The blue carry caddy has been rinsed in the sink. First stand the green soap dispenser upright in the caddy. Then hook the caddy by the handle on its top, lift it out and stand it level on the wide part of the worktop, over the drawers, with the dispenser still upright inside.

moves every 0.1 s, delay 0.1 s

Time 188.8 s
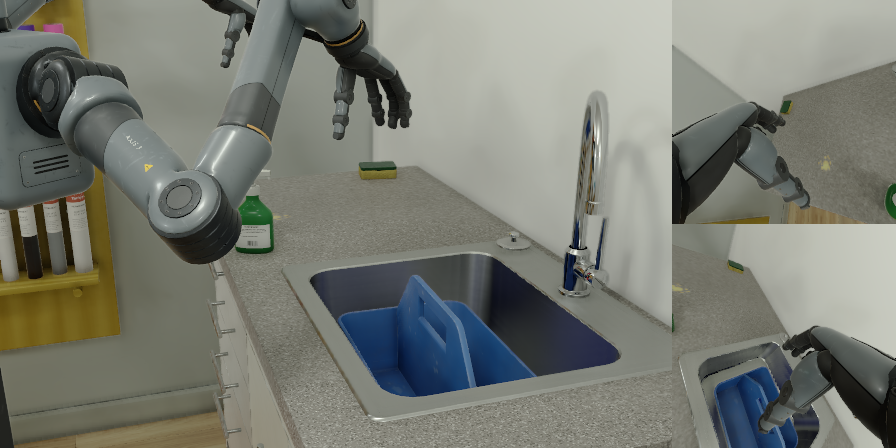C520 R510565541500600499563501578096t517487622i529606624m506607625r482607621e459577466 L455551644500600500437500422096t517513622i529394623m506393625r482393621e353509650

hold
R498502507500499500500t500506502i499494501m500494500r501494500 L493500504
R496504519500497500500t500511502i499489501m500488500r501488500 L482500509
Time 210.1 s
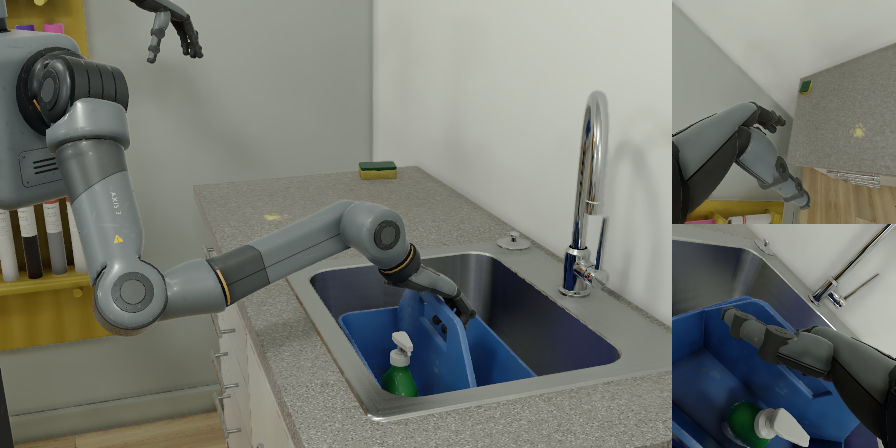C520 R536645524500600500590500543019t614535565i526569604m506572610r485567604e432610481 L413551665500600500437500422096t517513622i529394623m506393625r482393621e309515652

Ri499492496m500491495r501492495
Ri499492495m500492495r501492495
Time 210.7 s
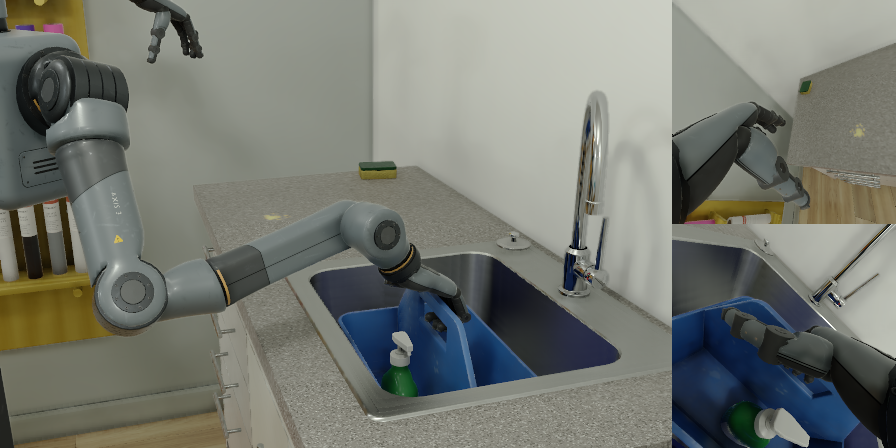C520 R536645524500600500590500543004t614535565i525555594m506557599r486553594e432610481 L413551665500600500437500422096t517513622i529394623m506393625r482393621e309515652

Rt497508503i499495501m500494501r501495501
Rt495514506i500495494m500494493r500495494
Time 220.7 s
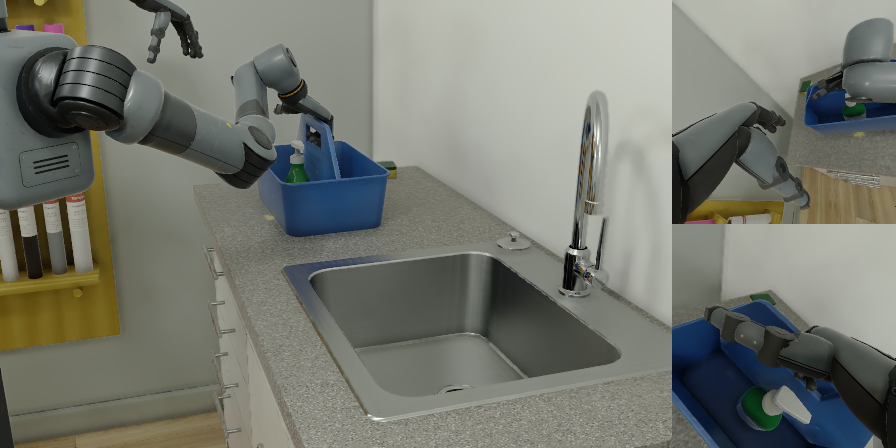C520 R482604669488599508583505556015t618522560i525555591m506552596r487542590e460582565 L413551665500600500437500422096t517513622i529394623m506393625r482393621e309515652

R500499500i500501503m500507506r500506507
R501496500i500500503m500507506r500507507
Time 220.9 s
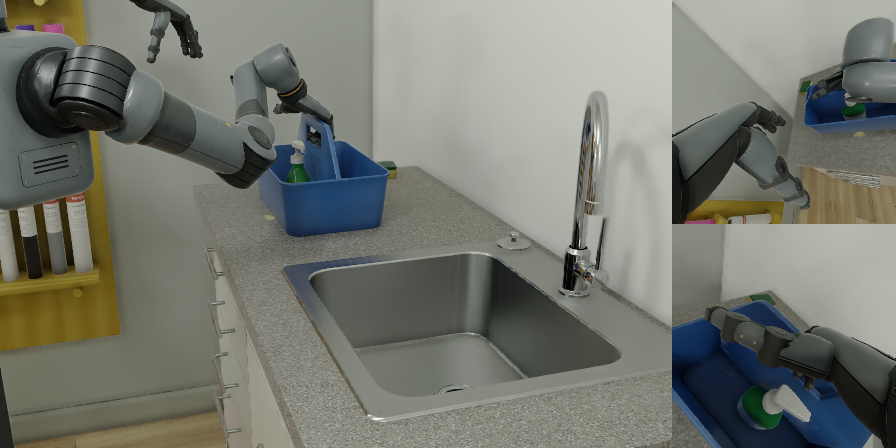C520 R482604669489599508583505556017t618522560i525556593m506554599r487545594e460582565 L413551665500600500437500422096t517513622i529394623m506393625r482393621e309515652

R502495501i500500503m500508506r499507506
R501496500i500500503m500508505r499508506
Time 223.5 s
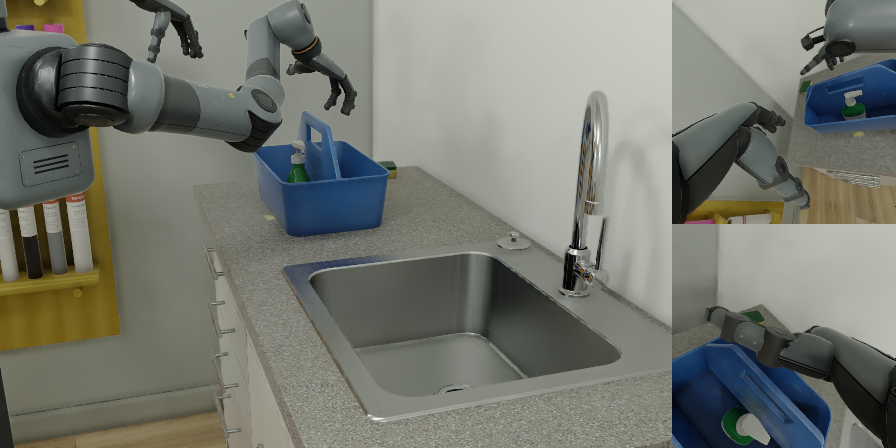C520 R491580672488599508583505556048t618522560i526570618m506602624r483595620e463568571 L413551665500600500437500422096t517513622i529394623m506393625r482393621e309515652

R490460488i500503502m500504501r500504501
R489468487i500503502r500504500
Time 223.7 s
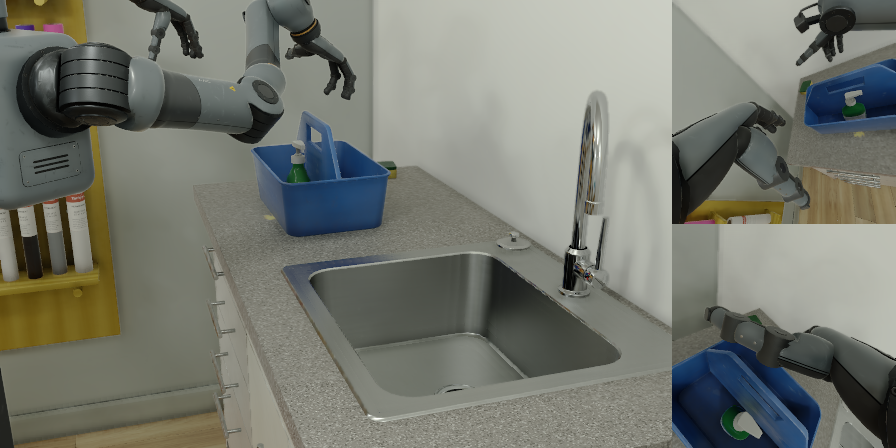C520 R489569669488599508583505556051t618522560i526572619m506606624r483599621e464563572 L413551666500600500437500422096t517513622i529394623m506393625r482393621e309515652

R491478490i500503502r500504500
R495489495i500503502r500504500
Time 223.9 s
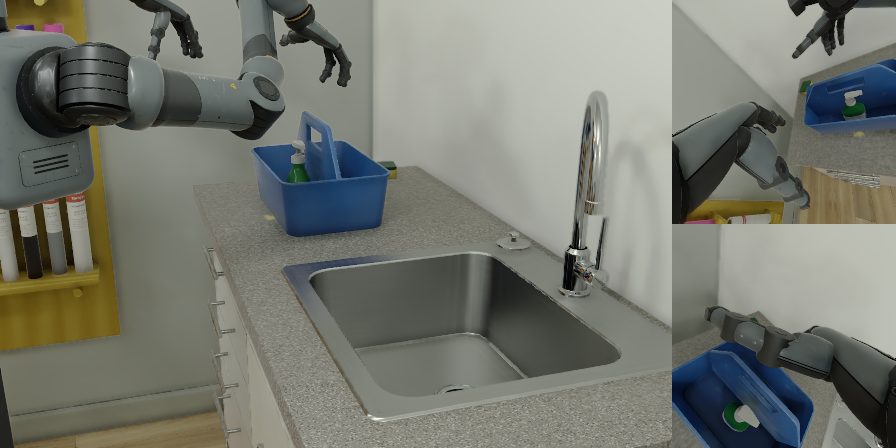C520 R487565667489599508583505556052t618522560i526573620m506607625r483601621e464563572 L413551665500600500437500422096t517513622i529394623m506393625r482393621e309515652

Ri500503502r500504500
Ri500503502r500504500
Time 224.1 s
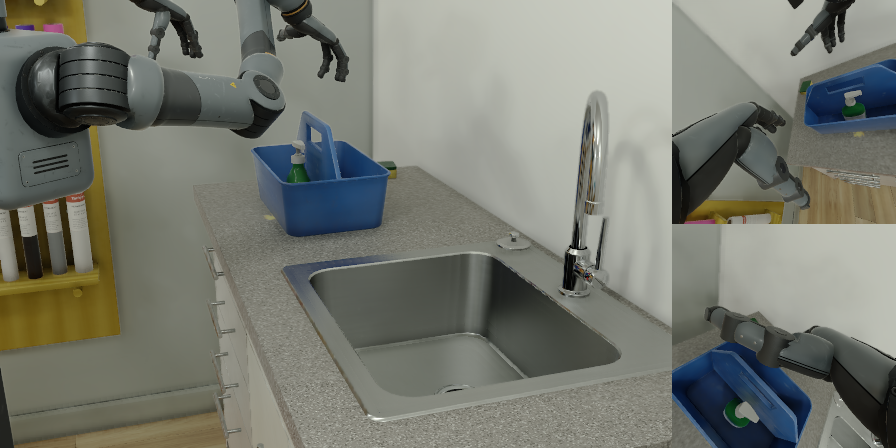C520 R486563667488599508583505556053t618522560i526576622m506607625r482603621e465562572 L413551665500600500437500422096t517513622i529394623m506393625r482393621e309515652

Ri500504501
Ri500504501
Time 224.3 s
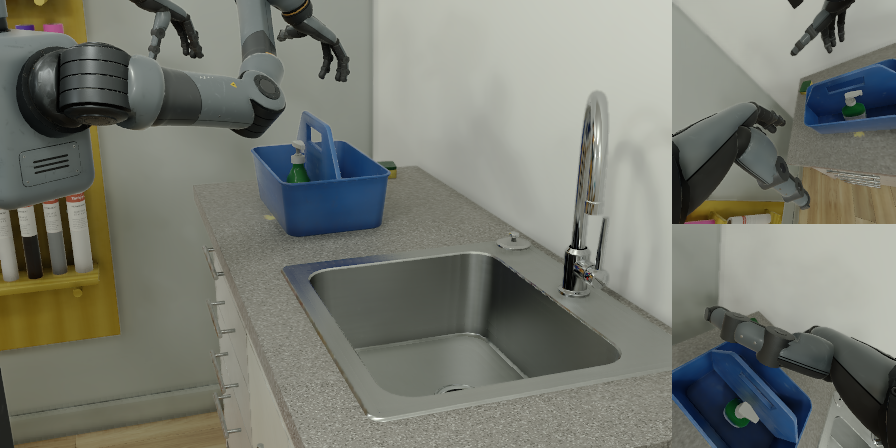C520 R486563667488599507583506556055t618522560i527579623m506607625r482607621e465562572 L413551666500600500437500422096t517513622i529394623m506393625r482393621e309515652

Ri500504501
Ri500503501
Ri500503501
Ri500503501
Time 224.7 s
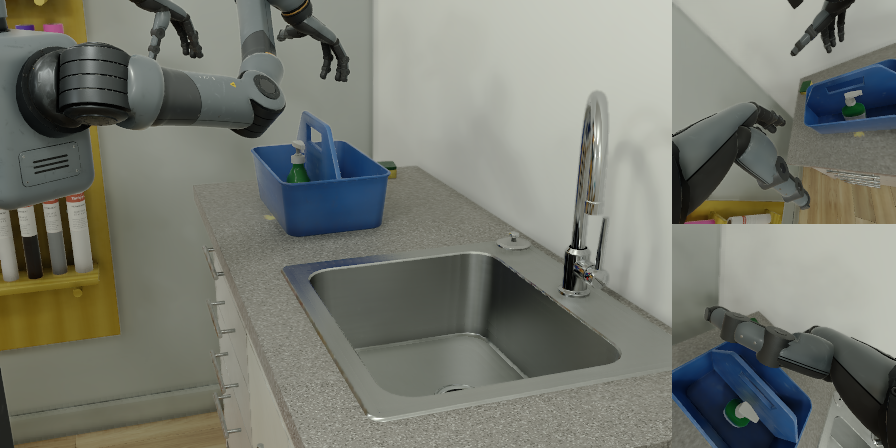C520 R486563667488599507583505556057t618522560i527584625m506607625r482607621e465562572 L413551665500600500437500422096t517513622i529394623m506393625r482393621e309515652

Ri500503501
Ri500503501
Ri500504501
Ri500504500
Ri500505500
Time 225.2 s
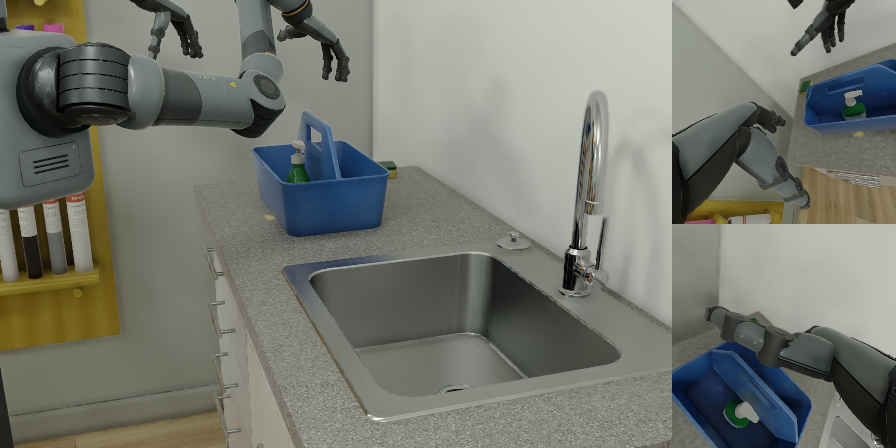C520 R486563667488599507583505556059t618522560i527588626m506607625r482607621e465562572 L413551665500600500437500422096t517513622i529394623m506393625r482393621e309515652

Ri500505500
hold
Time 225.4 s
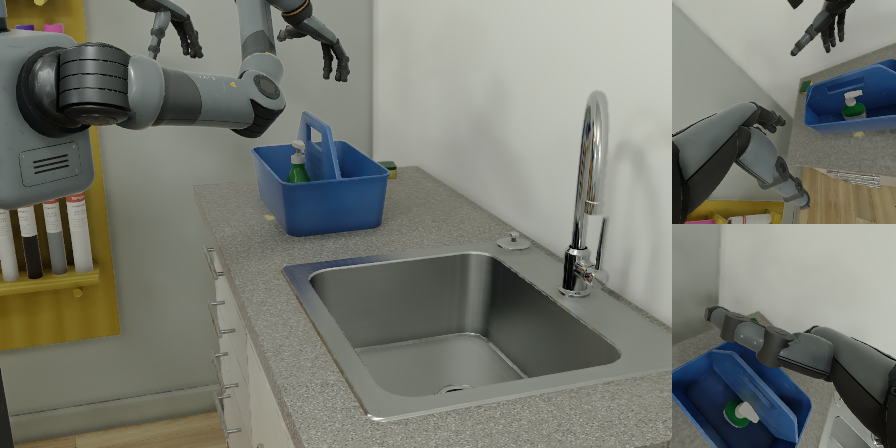C520 R486563667488599507583505556061t618522560i528592626m506607625r482607621e465562572 L413551665500600500437500422096t517513622i529394623m506393625r482393621e309515652

Ri500503500
Ri500504500
hold
Ri500504499
Ri501506499
hold
hold
Ri500503499
done
